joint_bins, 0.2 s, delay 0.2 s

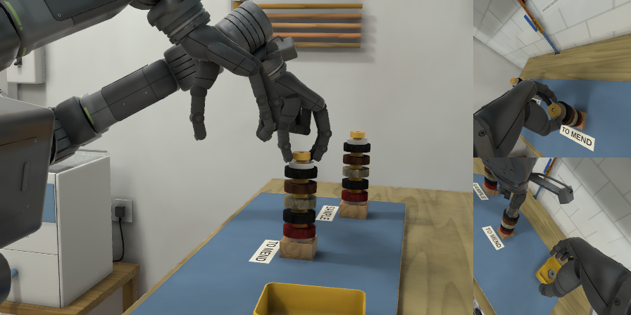R joints 135 35 -89 89 98 -80 35, 539 -102 1120, 0 0 -100, 92 40 0, 67, tips 15 5 124, 21 87 125, 4 88 125, -12 88 122, -27 90 109. L joints 130 18 -96 77 79 -104 95, 595 119 1056, 0 -1 -100, -73 -68 1, 35, tips 15 -22 124, 24 -72 126, 6 -72 126, -10 -40 65, -22 -40 58. Torso joints 173. Camera 766 -897 1233, -26 95 -18, 96 27 1

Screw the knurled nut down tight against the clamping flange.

128 128 128 128 128 128 128 177 128 128 128 128 128 128 128 128 128 128 128 128 128 128 128 130 113 110 103 148 120 145 92 128 128 128 128 128 128 128 128 128 128 128 128 128 128 129 128
